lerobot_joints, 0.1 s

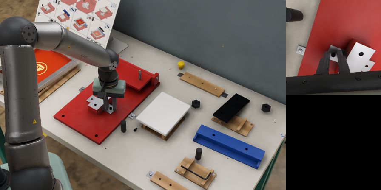R joints -80 36 -45 115 36 45 134, 367 321 33, -1 0 -100, -87 50 0, 17. Torso joints 499. Base. Camera 77 -659 1121, 28 65 -71, 92 -39 0
{"j1.pos": -80.2, "j2.pos": 35.7, "j3.pos": -45.0, "j4.pos": 114.7, "j5.pos": 36.1, "j6.pos": 44.8, "j7.pos": 133.7, "grip.pos": 16, "t1.pos": 498.8, "forward.pos": 0.0, "left.pos": 0.0, "turn_left.pos": 0.0}

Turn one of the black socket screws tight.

{"j1.pos": -76.8, "j2.pos": 33.9, "j3.pos": -40.3, "j4.pos": 114.6, "j5.pos": 31.8, "j6.pos": 43.3, "j7.pos": 118.3, "grip.pos": 16, "t1.pos": 498.8, "forward.pos": 0.0, "left.pos": 0.1, "turn_left.pos": 0.0}
